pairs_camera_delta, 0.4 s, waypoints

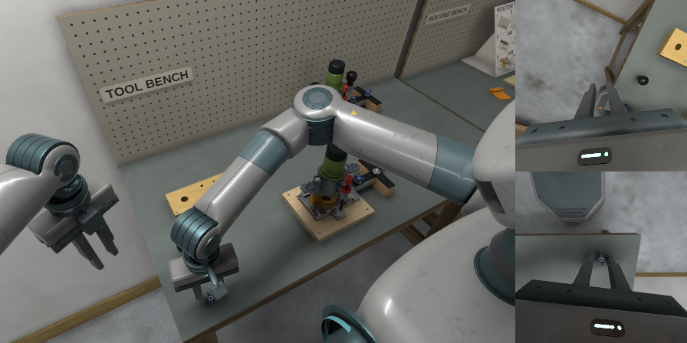R -106 288 763, -1 70 72, -94 24 -24, 32. L -305 167 662, 0 70 71, 52 -61 60, 26. Base. Camera 761, 0 -70 -71

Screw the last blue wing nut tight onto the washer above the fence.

R: position x=-1 y=+0 z=+0 grip=-32 | L: position x=+0 y=+0 z=+0 | base forward=+0 left=+0 turn_left=+0.0
